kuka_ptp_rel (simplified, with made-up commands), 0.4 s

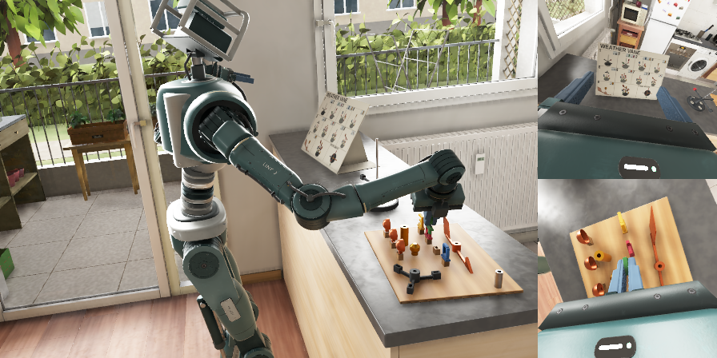R joints 40 48 -15 68 -101 97 -74, 524 -402 93, 16 50 -85, 96 -29 0, 6. L joints -41 45 96 118 104 -73 159, 275 554 371, 95 -7 -29, -7 -100 -1, 110. Torso joints 482. Base. Camera -75 -1347 612, 19 92 -33, 97 -23 -9

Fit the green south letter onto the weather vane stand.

R: PTP_REL {A1 -10.90, A2 1.43, A3 5.33, A4 27.61, A5 -3.50, A6 -5.59, A7 34.50}
R: GRIP(0.0)
